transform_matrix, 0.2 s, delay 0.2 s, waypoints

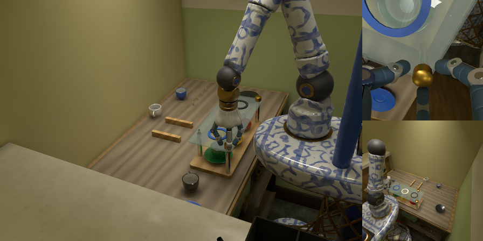R 292 158 165, 0 0 -100, -100 10 0, 38, tips 0 -27 147, 23 13 147, -23 14 147. Base. Camera -21 1014 839, 42 -74 -53, -89 -46 -7
matrix: -0.097 -0.995 0.001 0.292 -0.995 0.097 -0.001 0.158 0.001 -0.001 -1.000 0.165; gripper: 0.038; thumb: 0.000 -0.027 0.147; index: 0.023 0.013 0.147; middle: -0.023 0.014 0.147
base: 0.000 0.000 0.000

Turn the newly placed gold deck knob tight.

matrix: 0.603 -0.798 0.002 0.292 -0.798 -0.603 -0.001 0.158 0.002 -0.001 -1.000 0.165; gripper: 0.022; thumb: 0.000 -0.018 0.145; index: 0.012 0.007 0.143; middle: -0.012 0.007 0.143
